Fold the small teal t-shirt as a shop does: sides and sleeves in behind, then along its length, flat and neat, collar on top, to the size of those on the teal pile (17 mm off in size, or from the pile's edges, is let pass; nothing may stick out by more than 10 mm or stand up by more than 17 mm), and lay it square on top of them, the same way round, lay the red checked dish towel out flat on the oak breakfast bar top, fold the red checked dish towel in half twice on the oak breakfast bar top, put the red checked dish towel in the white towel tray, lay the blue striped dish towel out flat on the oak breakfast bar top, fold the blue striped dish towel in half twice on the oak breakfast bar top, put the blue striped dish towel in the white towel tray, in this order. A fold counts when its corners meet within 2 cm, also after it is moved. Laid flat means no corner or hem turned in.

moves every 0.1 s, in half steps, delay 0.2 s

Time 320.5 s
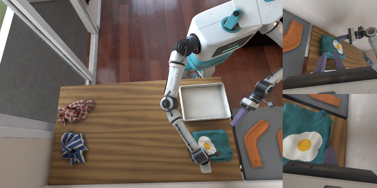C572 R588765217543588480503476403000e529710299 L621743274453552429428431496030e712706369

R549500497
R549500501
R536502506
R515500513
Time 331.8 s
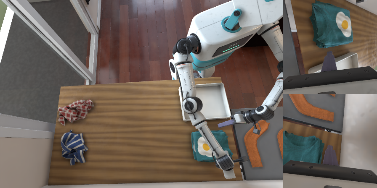C572 R613762214543588480504476403000e553702296 L609762274448584484415447497000e686697347

R501506514
R498498517 L499500496
R498500517 L499500494
R498500517 L499500494
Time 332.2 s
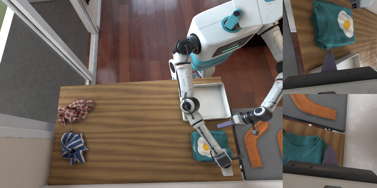C572 R613766216543588479504476403000e551707297 L608765273448584484415447497000e684698346

R500500518 L501498496
R500498516e476506501 L501498496
R499498515
R497490495 L502492508
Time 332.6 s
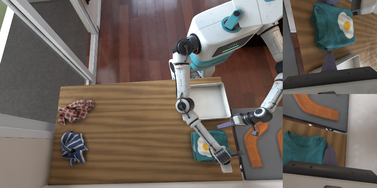C572 R613766220543588479504475403000e544711298 L608764272448584484415447497000e683698346

R493480479 L504482520
R473464488 L510466526494496499500
R446456506 L514450528490494500500
R432452515 L516444527490494500500
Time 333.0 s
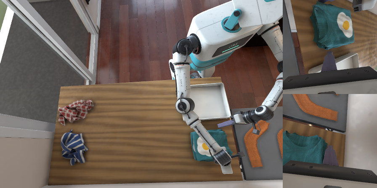C572 R610762218543588480504476403000e543708297 L609760276448584482415447496000e689696348

R434452517 L516444525489494498500
R436454516 L516444525489494498500e540458524
R436454516 L516444525490494500500e541458528
R434452517 L516444525490494500500
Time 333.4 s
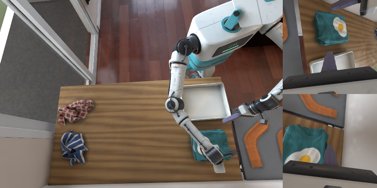C572 R596751222543588479504475403000e528707298 L613748281450582472415447497000e699687354

R440456515 L516450525490494500500
R463472508 L509468514494496499500
hold
hold
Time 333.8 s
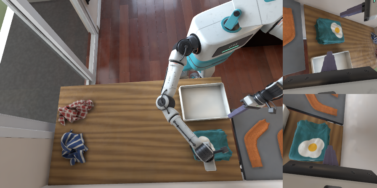C572 R584742225543588479503475403000e519706300 L616738286452580464415447497000e706682358

hold
R504496526505514503510 L513494511504496499510
R505494550508526507500 L529488520507490496500
R505492560510530506500 L536486523509488494500
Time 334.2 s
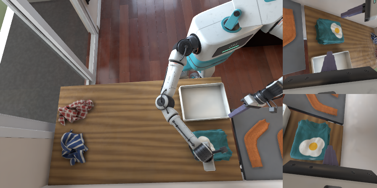C572 R584742227541589479500477403000e517706301 L617737287452580464415448495000e707680360

R505492558510532506509 L533488521509490494513
R507494558510532508500 L533488521509490494500
R507494558512530508505 L536490523511490493505
R507494558512530506500e500494498 L534492523511490493500e509476514
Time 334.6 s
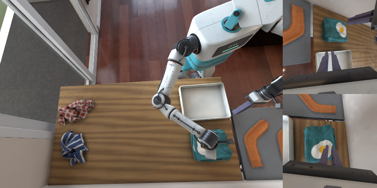C572 R585740238533591476480482404013e513707303 L624734291458584465414451486013e709677362

R507494558512530506504 L533494521509488494504
R507492558510532508500 L533496521509488494500
R509492559510532508505 L534498523511490493505
R507492558512530506500e510484492 L536500523509490494500
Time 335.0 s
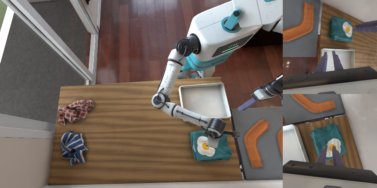C572 R587739253521595477456488411022e514706302 L632732297466589469413458474022e713672367

R507492558512530506504e504466489 L534502523509490494504
R507492558510532508500e508466488 L534504523509490494500
R507494558512532508505e510464488 L533504521509490494505
R507494558512530506500e512464489 L535506521509488496500
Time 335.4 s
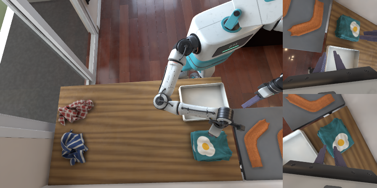C572 R588737264512597479439491422031e515703301 L639733301472592472414463465031e714670370

R505492558510530506504e510460490 L533508521509488496504
R507492560510530506500e512456489 L534508523509490494500
R506492554512530506500e514460491 L533508521509490494500
R505494534507518505500e513480495 L519504512
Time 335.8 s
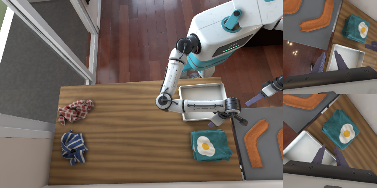C572 R590735277502599485422492438040e517694298 L647734306477594476416469455040e717669373

R502500510502506502500e508496498 L505502503503498497500
Re500500500
R498502498 L500502500500500500500
L500498500
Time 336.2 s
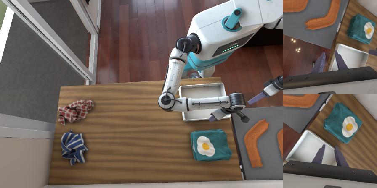C572 R591735283498599488416492447040e520689297 L651735308481596479417473451040e718668375

hold
hold
B497500496
B486500484
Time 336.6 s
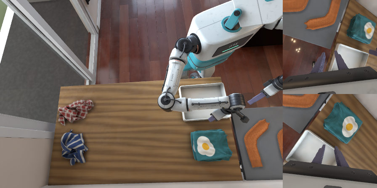C572 R590735283499599489416493447040e520689297 L651735308481596478417472451040e718668375

B472501468
L495496503 B459502453
R497496503 B449502443
B443503437
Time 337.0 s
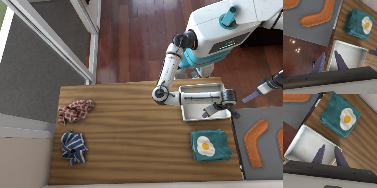C572 R579735291498599489412493452040e512689306 L641735312479596480414472457040e714669374

R498500502 B443503435
B446503438
B453503446
B464502458
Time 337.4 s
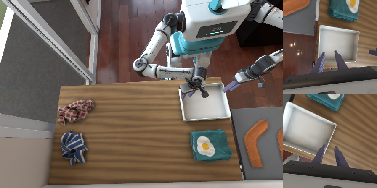C572 R550735321496599489405493470040e487689347 L614735329476596484407472475040e699668375

B477501473
B491500489
R503502495 L503502497 B500500495
L503502497 B503500491
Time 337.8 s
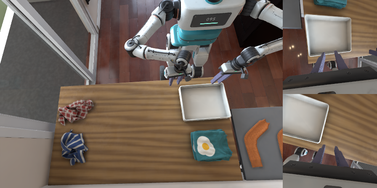C572 R536735340495599489402493481040e475689378 L601735341474596487405473485040e688668377

B502500482
B501500474
L498500500 B501500467
R498500500 B501500461
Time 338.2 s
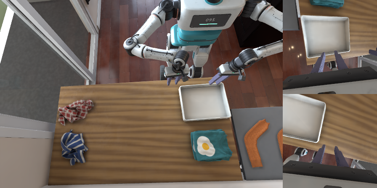C572 R531735341494599490401493486040e472689383 L596735339473596488404472490040e684669371

L498500500 B502500454
B502500448
B503500443
B503500438
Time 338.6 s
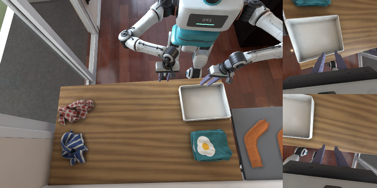C572 R516735349493599491400493500040e463689399 L580735338472596492404472503040e672669357

B504500433
L498500500 B504499429
R498500502 B504499426
B504500423
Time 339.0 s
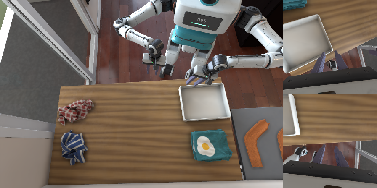C572 R499735361491599492402493518040e457689416 L560735339471596497406472520040e657668344

L500500500500502500500 B504500421
B504500419
B504499419
B504499419
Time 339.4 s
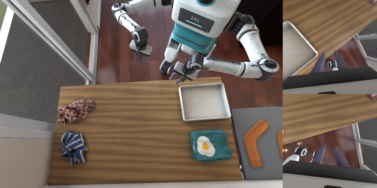C572 R479735383490599495409493541040e452689446 L533735346472596505414473543040e629669328

B504500419
B504500421
B504500423
B504500426
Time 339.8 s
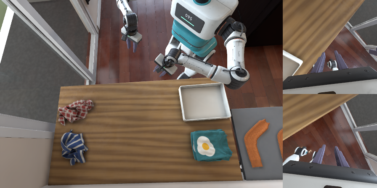C572 R465735410489599497422493563040e454689478 L508735361474596512428473563040e596669319

B504500429
B503500433
B503499437
B503499443
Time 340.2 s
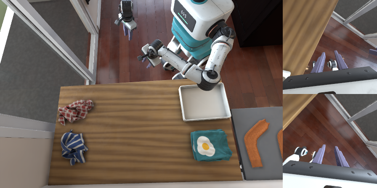C572 R458735439489599500440493580040e467689511 L488735381478596518446473579040e559669319

R500500498 B503500448
B502500454
L502500498 B502500461
B502500468
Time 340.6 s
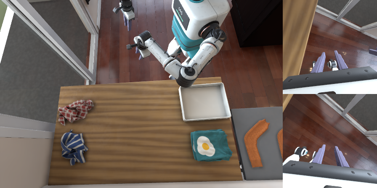C572 R458735459489599502454493589040e478689528 L477735397481596521460473587040e537669324

B501500474
R500500498 L500500498500498500500 B501500481
B501500489
R500500498
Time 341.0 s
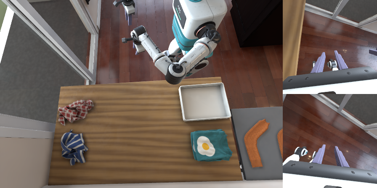C572 R459735469489599503462493592040e485689536 L473735405483596523466473590040e527669328

B506500500
B517500501
B528500500
B538500500
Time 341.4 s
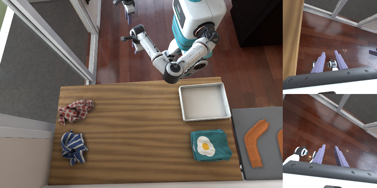C572 R457734469489599503463493592040e482689536 L470735405482596523467473590040e523669327

B547500501
B554500501
B559500501
B563500501
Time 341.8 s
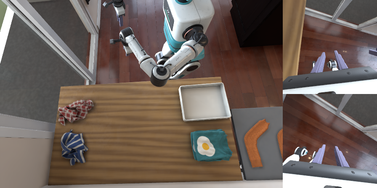C572 R440735465489599503462493592040e469689533 L454735401482596523467473590040e510669324

B565500501
B564500501
B562500501
B559500501
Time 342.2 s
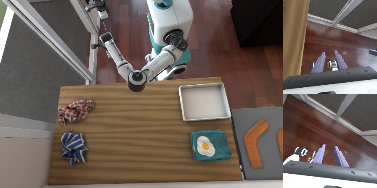C572 R412735458489599503462493592040e441689527 L426735395482596523466473590040e483669318

B553500500
L502500500 B546500500
B537500501
B528500501
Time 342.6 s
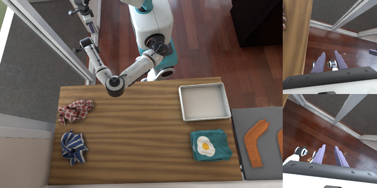C572 R387735453489599503462493592040e415689521 L401735389483596523466473590040e457669312

B517500500
B507500500
B501500505
B501500513
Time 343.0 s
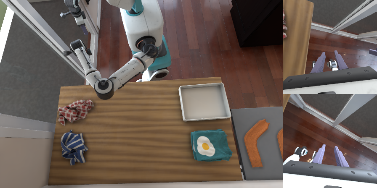C572 R376735450489599503462493592040e402689518 L390735387483596523466473590040e444669309

B504500521
B507501530
R498500498 L500500498 B509501539
B510500546
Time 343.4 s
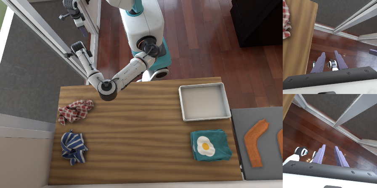C572 R374735444489599503457493590040e398689514 L392735382481596522462473588040e448669307

R500500498 B511500553
L500500500 B513501559
R502500498 B514501565
B515501570
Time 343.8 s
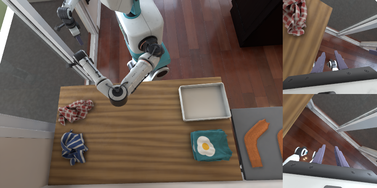C572 R368735424489599501444493583040e382689498 L395735365478596518449473582040e461669300

B515501574
B516501577
B516501578
B516501579
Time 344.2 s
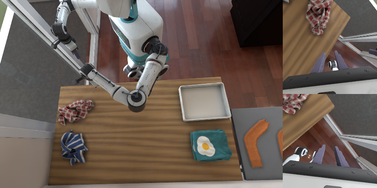C572 R366735389489599498425493566040e359689461 L407735339474596513430473566040e489669292

L502500500 B516501579
B516501578
B516501576
B515501573
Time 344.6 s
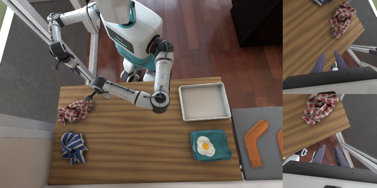C572 R372735356490599496411493546040e348689424 L424735317472596506416472547040e515669292

B514501569
B513501564
B512501559
L498500500 B511501552
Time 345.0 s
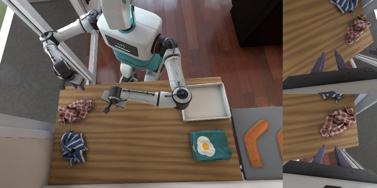C572 R384735329491599494404493526040e346689390 L443735302471596500408472528040e538669298

B510500544
R498500500 B508500537
B506500529
B504500520
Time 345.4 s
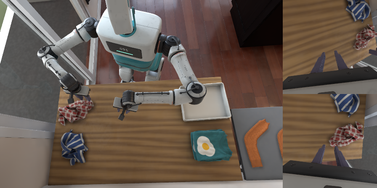C572 R394735314492599492401493513040e348689372 L456735295471596496405472516040e549669302

L498500500 B502500511
R498500502
R498500502
hold
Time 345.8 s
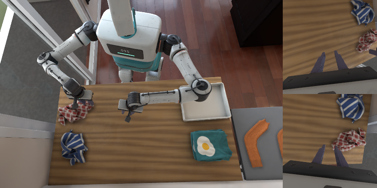C572 R398735308492599492401493508040e350689362 L461735292472596495404472511040e555669305

hold
R477500480498502502500e495484505 L476500501
R452500461497502505500e490464510 L451500503500502502500
R443500455497504505500e492466508 L441500503
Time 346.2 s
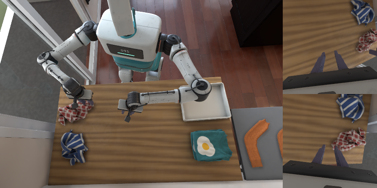C572 R396735307491599491401492508040e349688362 L459735293472596495404472511040e552668305

R445500455497504503500e497484505 L443500502501500504500
R447500454497502505500e500494500 L443500502499502504500
R445500455497502505500e502498498 L443500502
R445500455495504505500e503498495 L443498502500502502500
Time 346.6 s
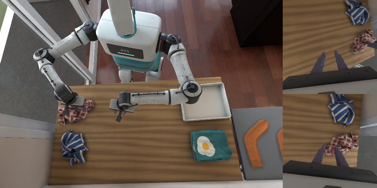C572 R385735298489599490401490511040e348683364 L448735293470595495405471511040e544668302

R450502460495504505500e503494497 L448500504
R470500476e503498495 L470500503498500502500
R490498492 L492500500498500502500
hold
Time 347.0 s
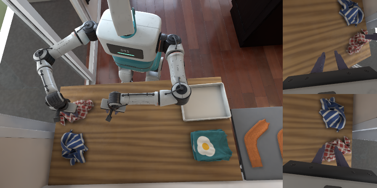C572 R373735289485598488402487513040e349683362 L436735294469595496405470513040e532668301

hold
R487512497502496508500 L509498494491512498500
R476522495503492514500 L518496488483524496500
R474526494502490516500 L521494485480530494500
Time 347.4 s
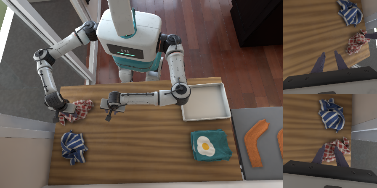C572 R373735289484598488402486513040e349683362 L436735294469595495406470514040e532668301

R472524494502490516500 L521494485480530492500
R472524494502490518500 L520496487480528494500
R472524494502490518500 L520496487480528494500
R472524494502490516500 L521494485480528494500
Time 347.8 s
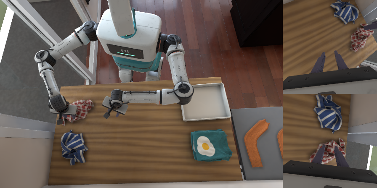C572 R367741288473596488404474505040e349684361 L440734291471595487411478539040e535667302

R472524494502490516500 L521494485478528495500
R472526494503490516500 L520496487478530495500e520488506
R472526494503490516497 L520496487480530492500
R472524494502490516500 L521494485480528492500
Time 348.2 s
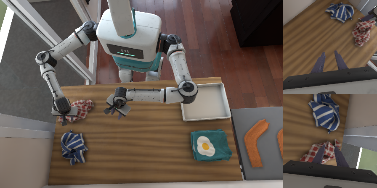C572 R360747286461591488408460496040e350686360 L446732287470593477423491563040e541665303

R472524496502490516500 L521494485480528494500
R472524494502490516500 L520496487480528494500
R472524494502490518500 L520496487480528494500
R472524494502490518500 L521496485480528494500
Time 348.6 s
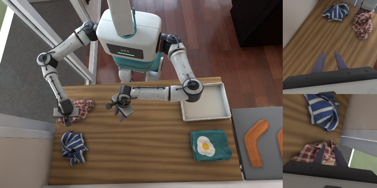C572 R354752285452587486414450489037e350688360 L450731284469591471437504577040e544664304

R474524494502490516500 L521496485480528494500
R472526494502490516500 L519494485480528494500
R474524495501490514500 L520494487480526494500
R485514497502494508500 L513498493489516496500
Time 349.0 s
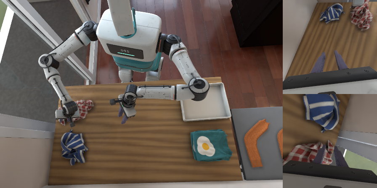C572 R348757284442580484422440482037e351690360 L454730281466587464456519588040e551665305

R496502499501498504500
R500500500 L500500500500500500500
hold
hold
